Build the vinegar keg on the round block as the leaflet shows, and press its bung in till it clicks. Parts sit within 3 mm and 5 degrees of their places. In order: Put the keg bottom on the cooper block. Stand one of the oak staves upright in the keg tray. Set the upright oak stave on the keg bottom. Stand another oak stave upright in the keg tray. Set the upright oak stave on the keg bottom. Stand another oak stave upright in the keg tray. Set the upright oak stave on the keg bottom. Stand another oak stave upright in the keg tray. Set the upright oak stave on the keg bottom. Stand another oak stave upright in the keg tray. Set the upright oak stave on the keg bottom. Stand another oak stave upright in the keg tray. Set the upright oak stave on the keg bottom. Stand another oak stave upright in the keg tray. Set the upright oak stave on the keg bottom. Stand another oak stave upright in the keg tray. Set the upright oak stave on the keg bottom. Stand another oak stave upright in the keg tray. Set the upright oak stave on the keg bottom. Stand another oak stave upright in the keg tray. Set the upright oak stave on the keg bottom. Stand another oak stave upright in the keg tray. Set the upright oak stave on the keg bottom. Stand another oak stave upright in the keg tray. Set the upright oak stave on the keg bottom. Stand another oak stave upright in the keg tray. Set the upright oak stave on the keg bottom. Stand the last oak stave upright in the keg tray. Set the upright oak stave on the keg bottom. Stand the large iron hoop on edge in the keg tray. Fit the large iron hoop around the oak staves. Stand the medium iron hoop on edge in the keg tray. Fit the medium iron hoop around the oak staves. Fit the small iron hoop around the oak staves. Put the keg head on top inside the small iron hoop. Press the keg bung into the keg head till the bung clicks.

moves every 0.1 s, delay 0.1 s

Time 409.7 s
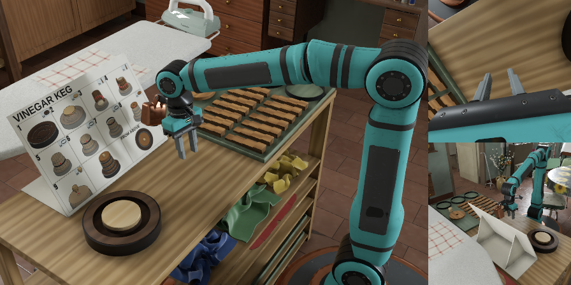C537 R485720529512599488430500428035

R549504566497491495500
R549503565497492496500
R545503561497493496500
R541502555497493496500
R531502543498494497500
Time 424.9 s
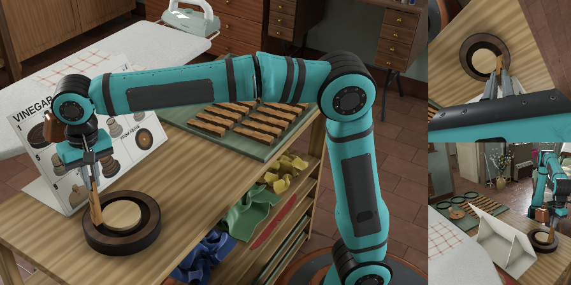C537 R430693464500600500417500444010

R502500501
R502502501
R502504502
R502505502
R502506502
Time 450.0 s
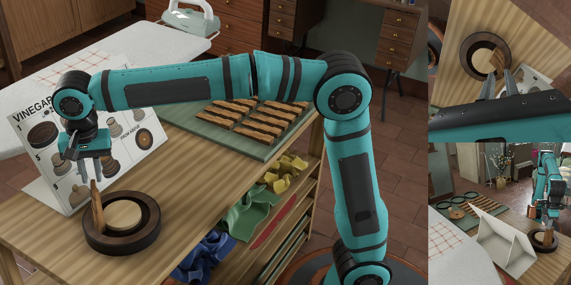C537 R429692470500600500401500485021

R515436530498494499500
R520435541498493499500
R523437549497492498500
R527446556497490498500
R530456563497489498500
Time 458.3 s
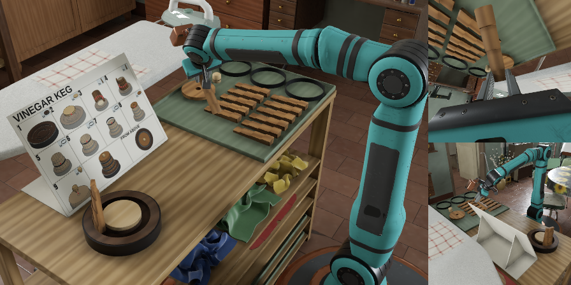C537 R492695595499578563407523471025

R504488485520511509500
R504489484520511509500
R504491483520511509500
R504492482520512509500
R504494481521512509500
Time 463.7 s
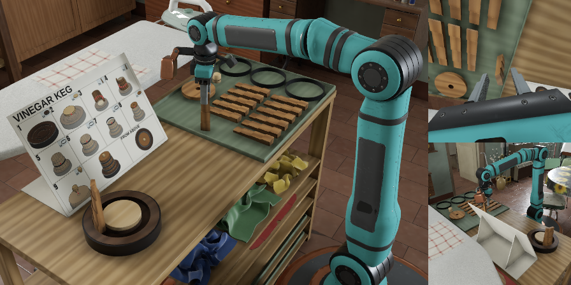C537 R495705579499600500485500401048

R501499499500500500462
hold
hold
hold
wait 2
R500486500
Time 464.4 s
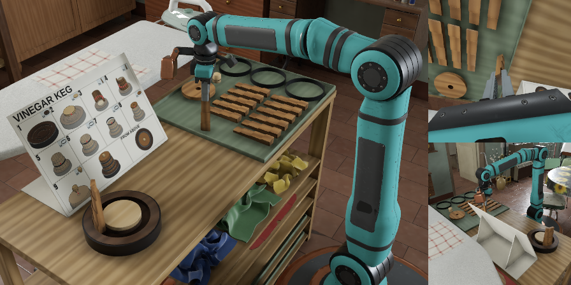C537 R495705579500600500485500401010

R500472499
R497454495500502500500
R494445489500505500500
R486452477500512500500
R479467465500518500500
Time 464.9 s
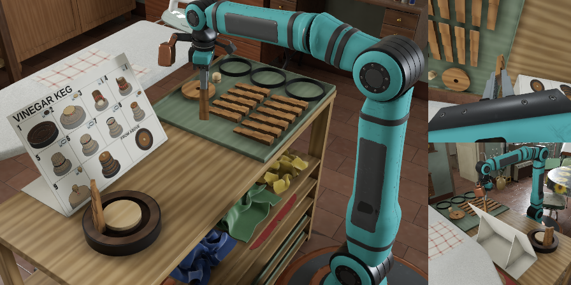C537 R494692578500600500482500402010

R473483456500522500500
R471492452500524500500
R471497451500525500500
R471498451500525500500
R471499451500525500500
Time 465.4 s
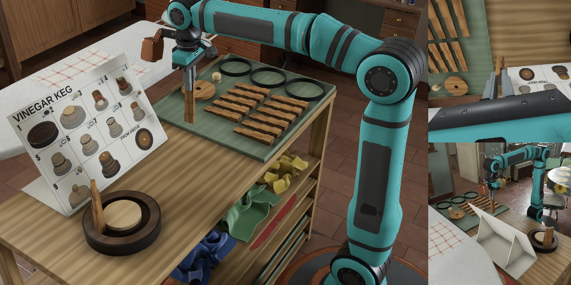C537 R482686560500600500452500412010

R470499451500525501500
R470499451500525501500
R471499451499525501500
R471499451499525500500
R471500451499525500500
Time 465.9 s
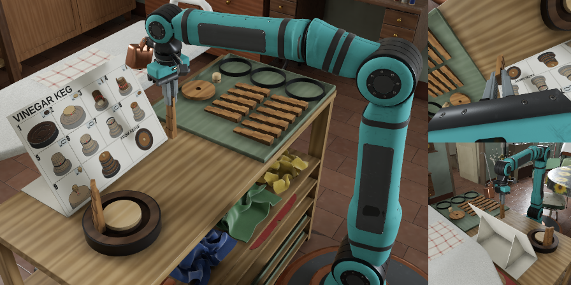C537 R470686541500600501425500434010

R471500451500525500500
R471500451500525500500
R471499451500525501500
R471499451499525501500
R471499451499525501500
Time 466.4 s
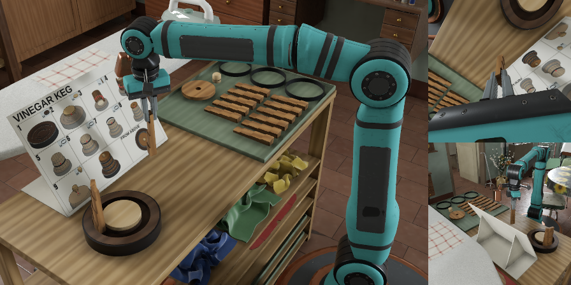C537 R457686521500600501406501465010

R471499452499525500500
R471500452499525500500
R471500452500525500500
R471499451500525500500
R472499452500525500500
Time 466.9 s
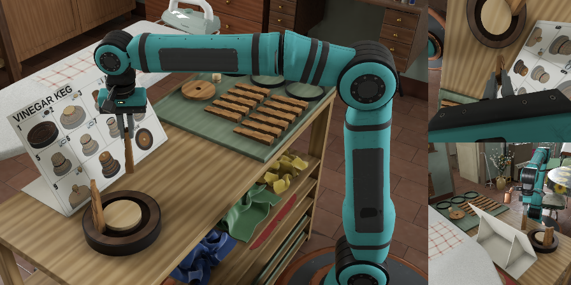C537 R445687502500600501400500500010

R472501454499523500500
R475503458499519501500
R478507464499514501500
R481510470
R484513476500504500500
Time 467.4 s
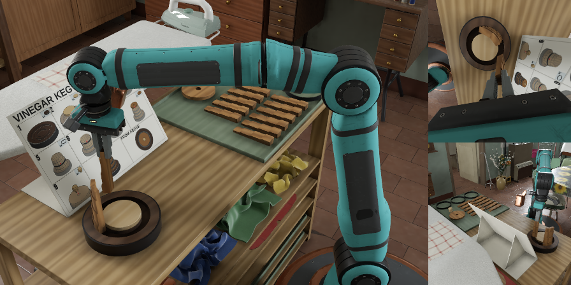C537 R434688484500600500404500528010

R486514481
R492510487
hold
hold
hold
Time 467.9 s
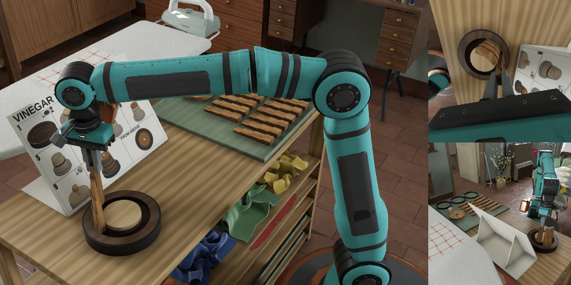C537 R429693478500600501405500530010

R501498500
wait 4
R502498501
hold
hold
hold
R501498500
hold
R501499499
R501502498
R502504498
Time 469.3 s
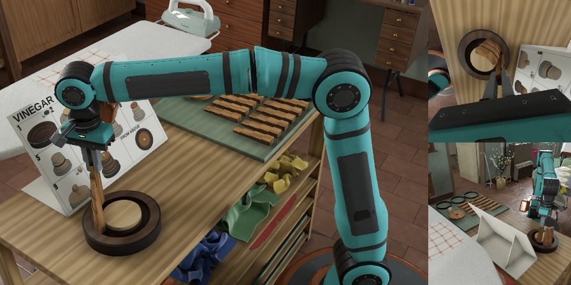C537 R429693478500600500405500530010

R502505497
R502505497
R502505497
R501506497
R501506498
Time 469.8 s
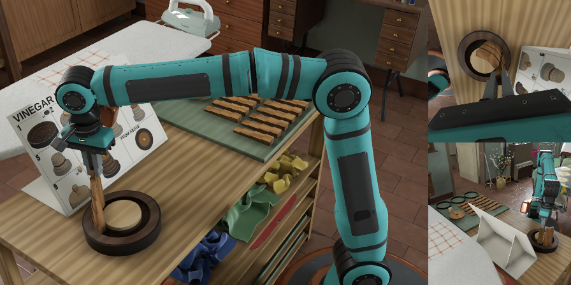C537 R429695477500600500405500530010

R501506498
R502506499
R502506499
R502505500
R501505500
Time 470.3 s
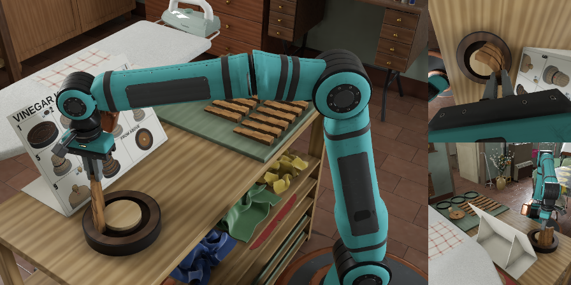C537 R429698476500600500405500530010

R501506500
R501506500
R502505500
hold
hold
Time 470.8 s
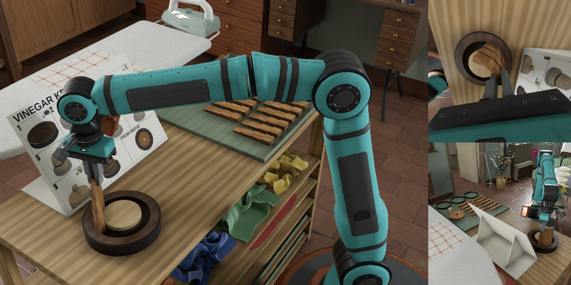C537 R429701476500600500405500530010

R501501500
R501499500500500500500
hold
hold
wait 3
R501499500500500500515
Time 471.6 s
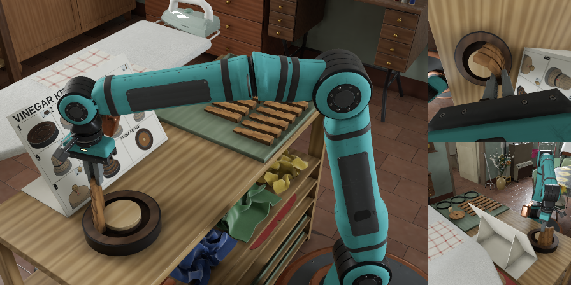C537 R429701476500600501405500530010

R501499500500500500511
hold
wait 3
R502486501
R503474502
R508463507499498500500
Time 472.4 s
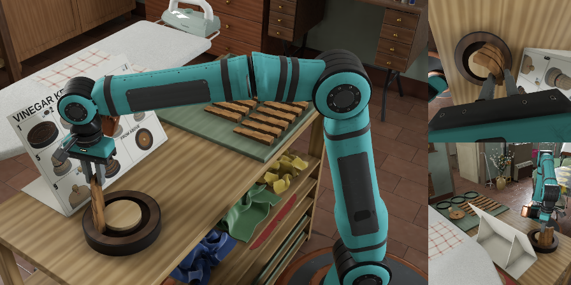C537 R429701476500600501404500530021

R515464515498495500500
R528479530497489499500
R540497543496484499514
R548511554496481498500
R551517557496480498500
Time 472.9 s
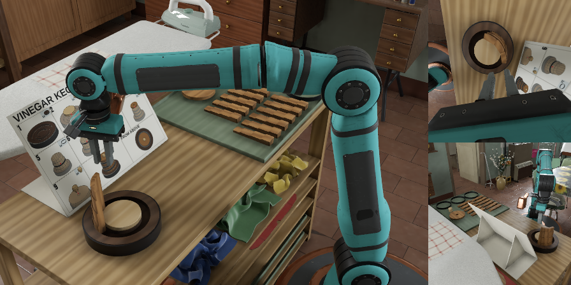C537 R436690484501600498402501520029

R553518558496479498500
R554519558496479498500
R554519559496479498500
R554519559496479499500
R553519559496479499500
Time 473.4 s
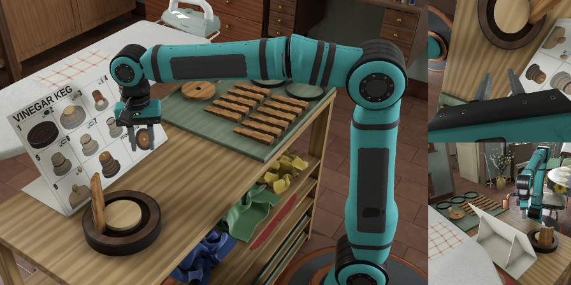C537 R457698507505600492401504491035

R554519559496479498500
R554519559496479498500
R554519559496479498500
R554519559496479498500
R554519560496479498500
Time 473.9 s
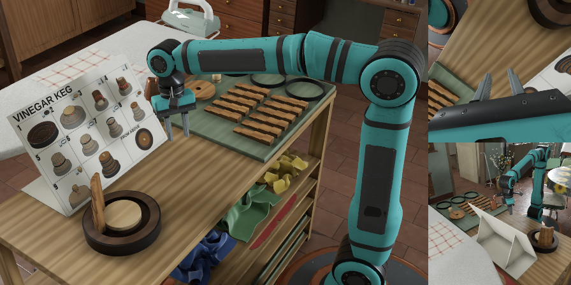C537 R479707531510599487408504462035

R553520560496479498500
R553520560496478498500
R554520560496478498500
R553519559496479498500
R550518555497481498500
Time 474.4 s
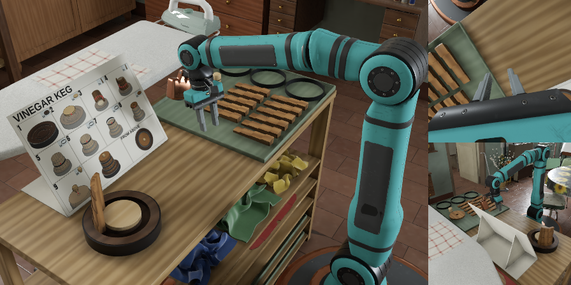C537 R500715555516597484423502436035

R544516549497483498500
R534512538498486498500
R524508527499490498500
R514504516500494499500
R508502509500496499500
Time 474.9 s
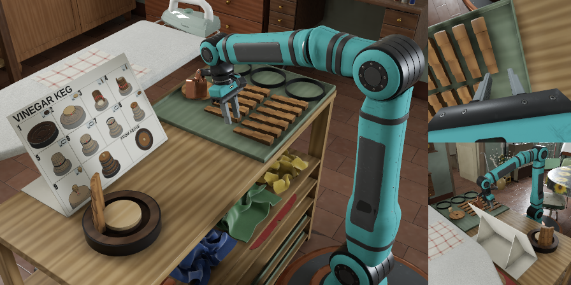C537 R517721573521596483440499420035

R504500504
hold
hold
hold
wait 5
R500499499
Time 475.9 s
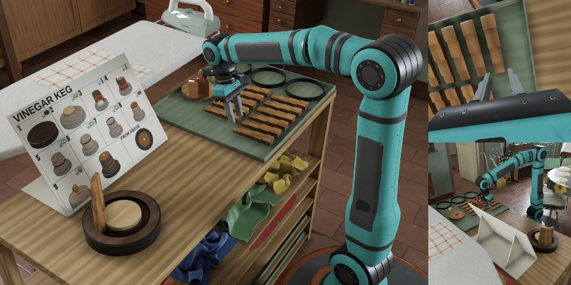C537 R519722576523596484443500418035

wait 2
R504507497
R507514495
R508520495
R506521496
R503520498
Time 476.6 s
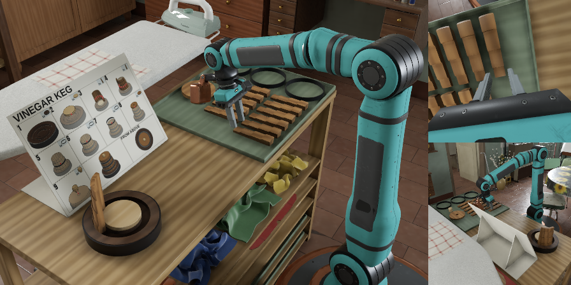C537 R521727575523596484443500418035

R502518498
R501512499
hold
hold
hold
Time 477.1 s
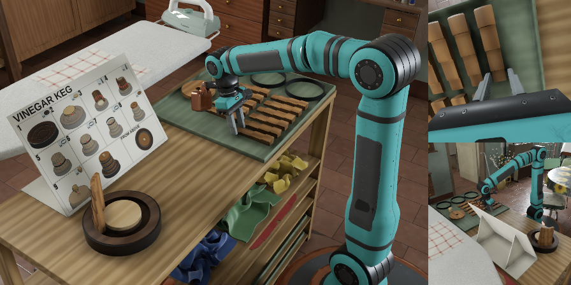C537 R521733574523596484443500418035

R500499499500500500479
hold
hold
R501499499
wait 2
R501487499
R500473500501499501500
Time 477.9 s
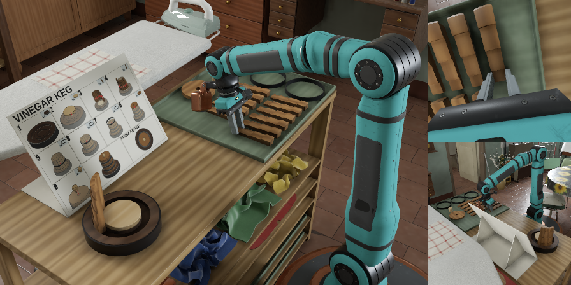C537 R521733574523596484443500418025

R498458499501498503500
R494451499501497506500
R487454498501495511500
R481460498502493516500
R479469497502491520500
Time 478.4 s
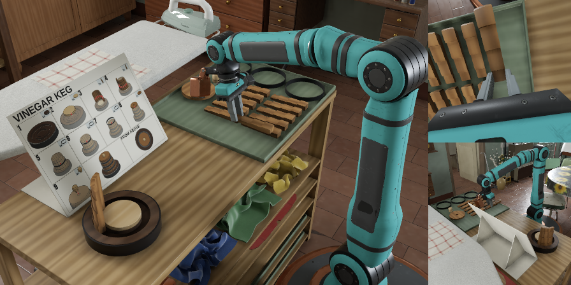C537 R519718574518597486445498416025

R478475497502490521500
R480478496502490522500
R481480496502489522500
R482480496503490523500
R484480496503490523500
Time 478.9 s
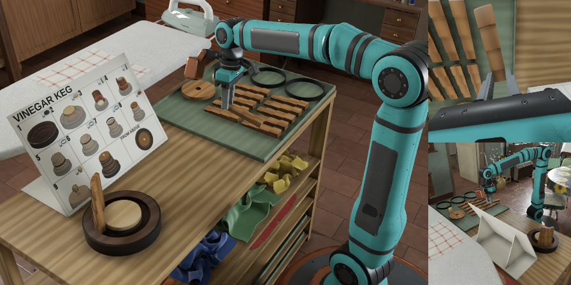C537 R511708573491599489460487409025

R486481496503490523500
R487481496502490522500
R488482496502489522500
R490483497502489522500
R492484497502489522500
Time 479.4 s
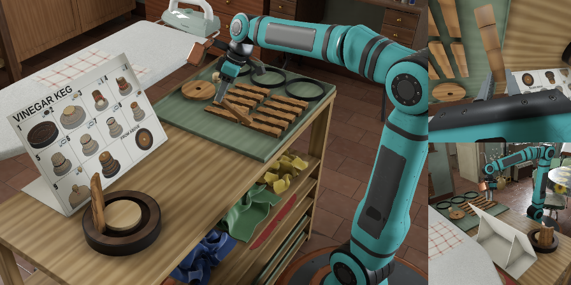C537 R504701572462592490479480404025

R493484497503490522500
R494485497502490522500
R496486497502490522500
R497487498502490522500
R498488498502490522500
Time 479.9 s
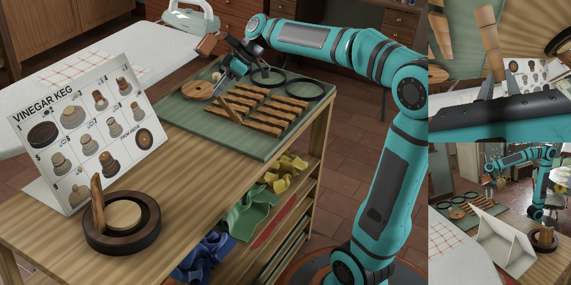C537 R501695571438577485500480402025

R499490498502490522500
R500491499502490522500
R500492500502489522500
R501494501502489522500
R501497501502489523500
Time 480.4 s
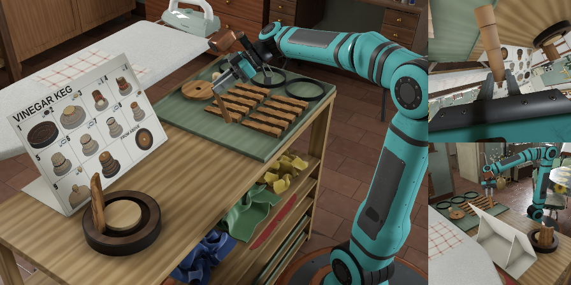C537 R501691571419553476521488403025

R502502502502490522500
R502513502502491520500
R503522502502493516500
R502529501501495510500
R501528500
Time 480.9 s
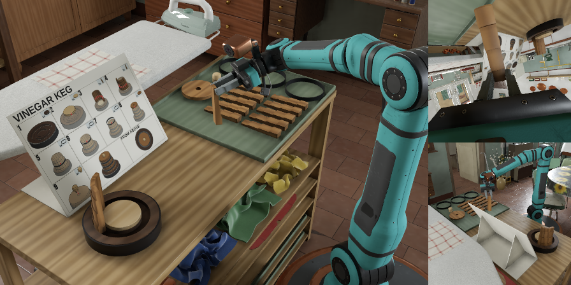C537 R501694572411531467535498406025

R501520499
hold
hold
R500500498
hold
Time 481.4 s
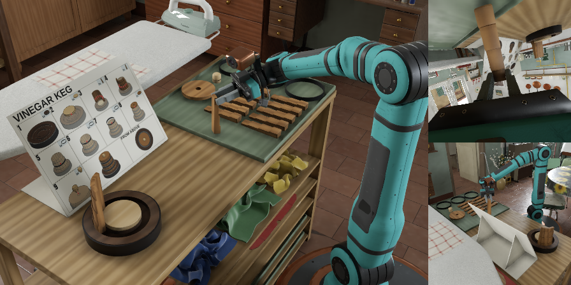C537 R502702572411528465537500407025

hold
hold
R500502499
R500505500
R500506500
R501503500500500501523
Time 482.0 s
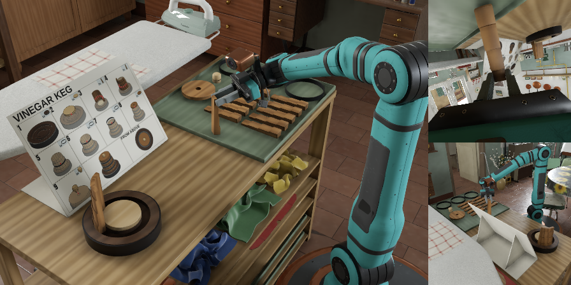C537 R501703572411528465537500407025

hold
hold
R500499499
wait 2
R500499499498506494500
R500500499495513487500
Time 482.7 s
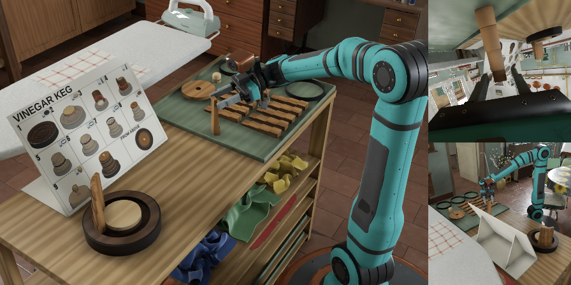C537 R501704572411527465537500407048

R500500499492521479500
R500500499489528473500
R500500499488531470500
R501500500487533469500
R501500500488533469500
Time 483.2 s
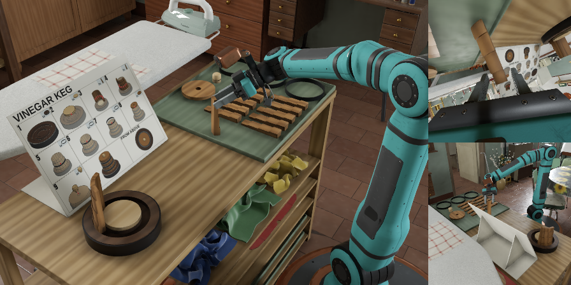C537 R501705572416552487503479402048

R501499501489532470500
R501499500489531470500
R501498500489530471500
R501499500489531470500
R501500500488532469500
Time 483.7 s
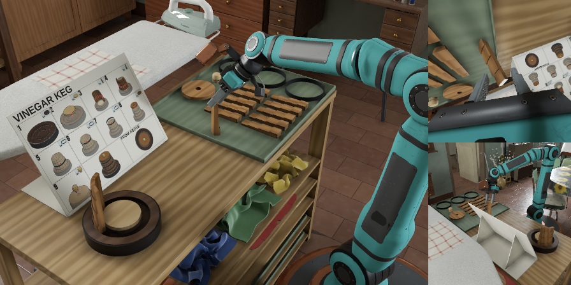C537 R501705572444583505452472417048

R501500499488534467500
R501500499488533468500
R501499499488531470500
R501499499490525475500
R501499499493519481500
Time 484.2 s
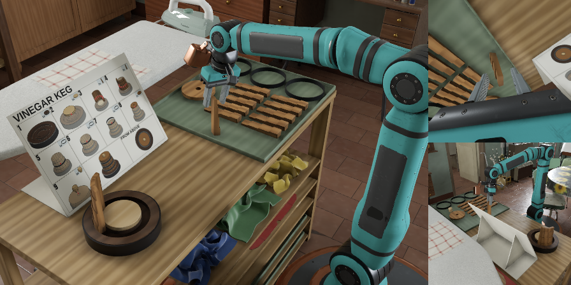C537 R501705572486599505413490451048

R502499499496511489500
R502499499498505495460
R502499499499501498460
R500499499499500499460
hold
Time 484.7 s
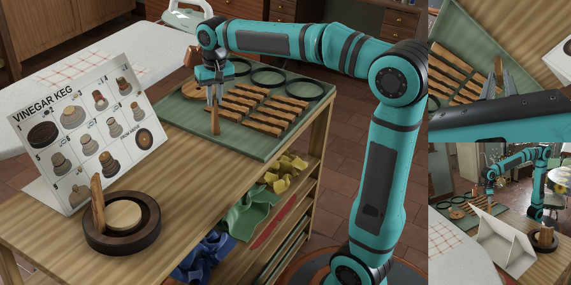C537 R502705572500600500407500463011

R500499499500500500500
hold
hold
hold
R501486500
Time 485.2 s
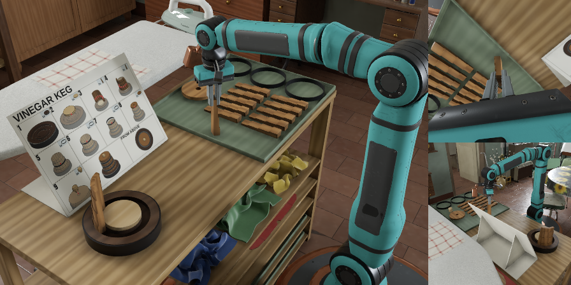C537 R501705572500600500407500463010

R501472499
R499455496500498500500
R495447492500494500500
R488453483500488500500
R481466474500482500500
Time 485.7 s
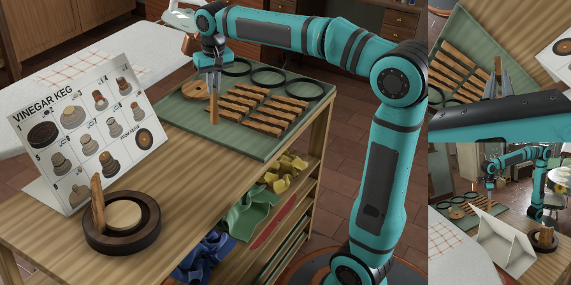C537 R500692571500600500408500460010

R477481467500478500500
R475491464499476500500
R474497463499476500500
R474499463499475501500
R474500463500475501500
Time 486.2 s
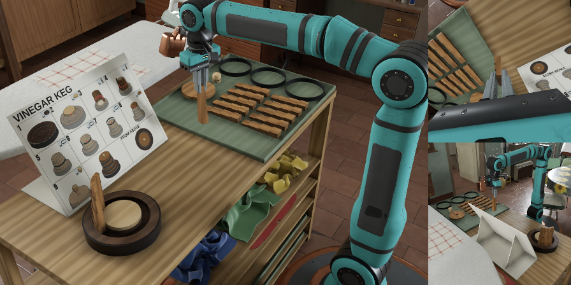C537 R491686558501600500425501434010

R474499464500475501500
R474499464500476500500
R474499464499476500500
R474500464499475500500
R474500464499475500500
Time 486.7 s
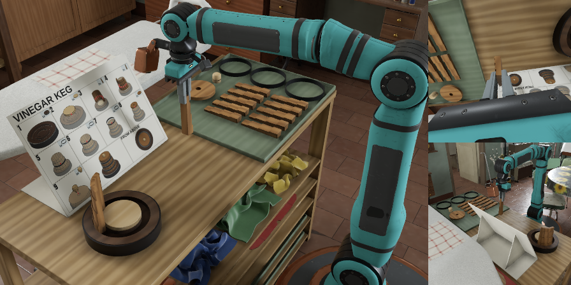C537 R480686543500600501452501412010

R474500464500475500500
R474499464500476501500
R475499464500476501500
R475498464499476501500
R475499464499475500500
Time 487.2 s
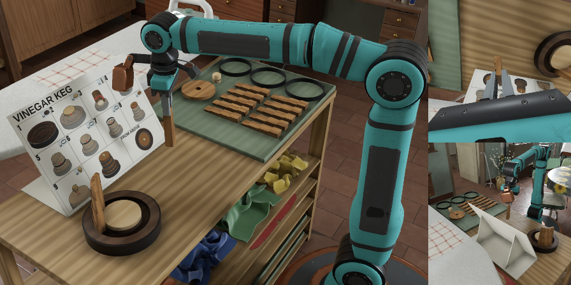C537 R469686529500600501486501401010

R474499464499475500500
R474500464499475500500
R474499464500476500500
R475499464500476500500
R475499464500476500500
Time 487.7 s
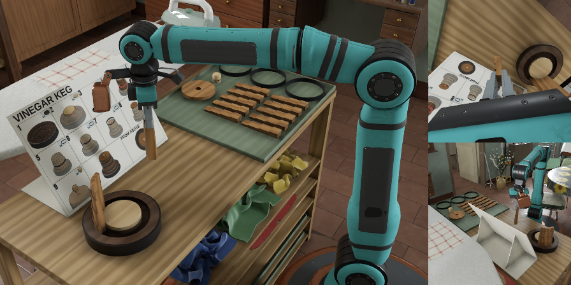C537 R457686514500600501521501402010

R475500464499475500500
R475499464499475501500
R475499464499475501500
R474499465499476500500
R474500465500477500500
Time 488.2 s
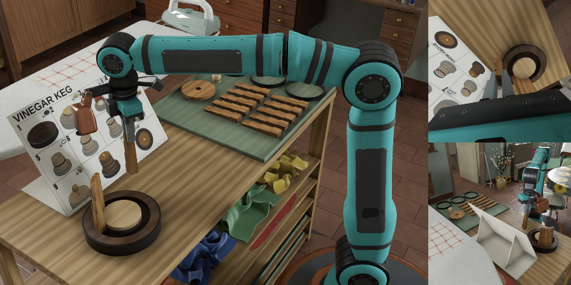C537 R447687500500600500553500415010

R475504466500479500500
R477508469500484500500
R481511473499489500500
R483513478
R486513482
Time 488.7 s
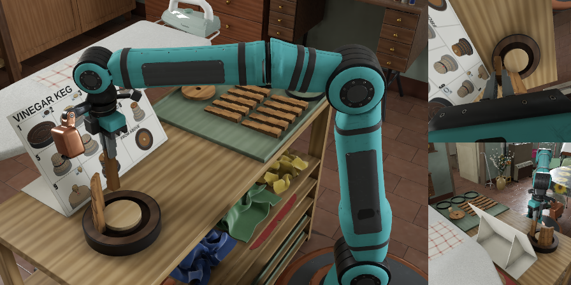C537 R436690487501600500572500431010

R491509488
hold
hold
R501499500500500501500
hold
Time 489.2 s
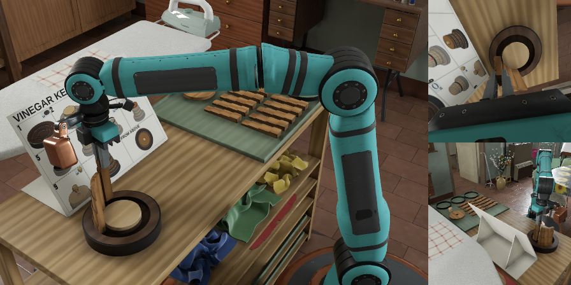C537 R433693483500600500573500432010

hold
hold
hold
hold
R502498501
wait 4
R501499500
R501501499
R501503498
